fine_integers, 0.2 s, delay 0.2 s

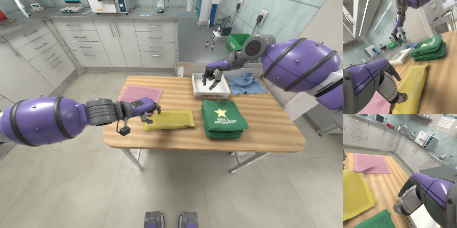R 603 -174 970, -7 11 -99, 82 58 0, 12, tips 15 28 124, 15 65 125, 6 44 74, -10 40 66. L 469 74 900, 18 -26 -95, -72 63 -31, 24, tips 15 -20 124, 15 -74 126, 6 -43 74, -10 -40 66. Base. Head 0 52. Camera 161 0 1308, 62 0 -78, 0 -100 0
60262,-17400,96993,-13911,-26821,-997,1195,1489,2771,12422,1545,6542,12491,639,4391,7447,-976,3995,6570,46929,7374,89969,-12440,27840,-4858,2355,1464,-2001,12442,1489,-7380,12559,627,-4334,7423,-988,-4016,6592,0,0,0,-17,9019

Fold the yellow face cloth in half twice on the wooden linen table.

60266,-17403,96991,-13907,-26816,-1005,1222,1502,2752,12424,1533,6572,12492,635,4384,7450,-978,3994,6581,48764,5346,89504,-8805,29994,-3063,3090,1502,-1363,12444,1511,-7954,12563,622,-4330,7427,-989,-4057,6623,-15,-16,0,-13,9017
